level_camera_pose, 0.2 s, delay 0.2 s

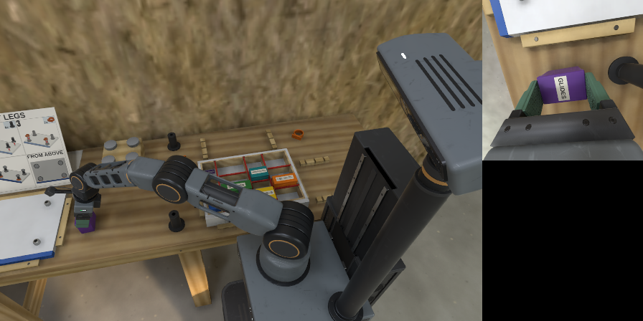R -543 895 597, -37 92 -10, -25 0 97, 71. Base. Camera 957, -1 73 69, 100 1 0
R364724399463592490475500597071 B500500500

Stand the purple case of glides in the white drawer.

R364714399463592490475500597062
